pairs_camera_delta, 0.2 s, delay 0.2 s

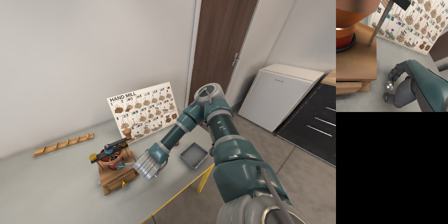R -91 271 579, 0 79 61, -6 -61 79, 38, tips 15 20 125, 23 73 126, 6 73 125, -10 41 66, -22 39 59. Base. Camera 585, 0 -79 -61

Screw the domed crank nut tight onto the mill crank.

position x=+1 y=+3 z=+1 rotation rx=+0.0 ry=+0.0 rz=+0.1 grip=-7 thumb thumb_x=+0 thumb_y=+6 thumb_z=+0 index index_x=+0 index_y=-6 index_z=+0 middle middle_x=+0 middle_y=-5 middle_z=+0 ring ring_x=+0 ring_y=+0 ring_z=+0 little little_x=+0 little_y=+0 little_z=+0 | base forward=+0 left=+0 turn_left=+0.0
